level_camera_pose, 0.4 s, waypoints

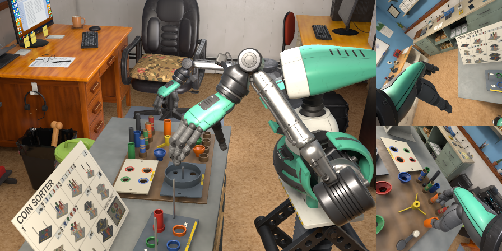R -84 837 1789, 0 100 -1, -92 0 -40, 47, tips 15 16 124, 23 78 126, 6 78 125, -10 40 66, -21 39 59. L 28 496 862, 0 100 1, 93 0 37, 96, tips 15 12 123, 21 -106 124, 4 -106 125, -13 -107 122, -28 -104 102. Base. Camera 977, 0 45 89, 100 -1 0
R479709697500600499408500460047t500500500i500500500m500500500r500500500l500500500 L507624466500600501593500537096t500500500i500500500m500500500r500500500l500500500 B500500500

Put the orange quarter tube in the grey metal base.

R479718707500600500410500457047m500499500 L507624466500600500593500536096 B500499500
